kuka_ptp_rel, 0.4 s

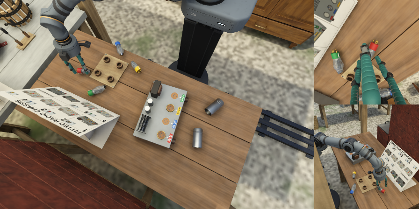R joints 48 0 76 47 -5 57 -66, 553 -494 61, 19 -1 -98, -7 -100 0, 62. Torso joints 882. Base. Camera 743 122 820, -24 -17 -95, -46 89 -4

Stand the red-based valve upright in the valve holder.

PTP_REL {A1 0.33, A2 0.40, A3 0.22, A4 2.19, A5 1.78, A6 -3.28, A7 -0.16}
